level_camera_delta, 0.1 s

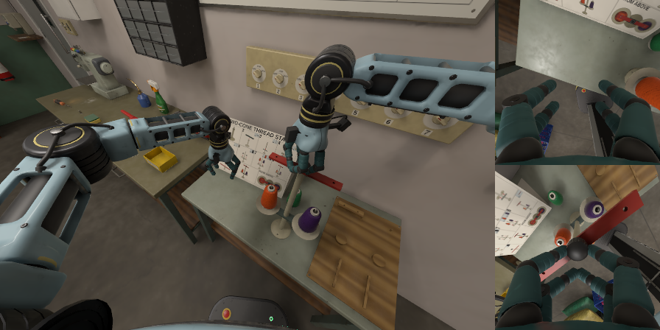R 130 315 286, -1 100 -1, 26 0 -97, 23, tips 18 -19 130, 19 20 131, -19 5 126, -19 -5 126. L -90 483 414, 0 100 0, 97 0 -25, 59, tips 19 37 131, 19 -38 131, -19 -37 131, -19 37 131. Base. Camera 731, 0 74 68, 100 0 0

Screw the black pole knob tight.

R499499502501517499485t500522490i500466482m500483490r500518490 L500500500500500500499t500500500i500500500m500500500r500500500 B500500500
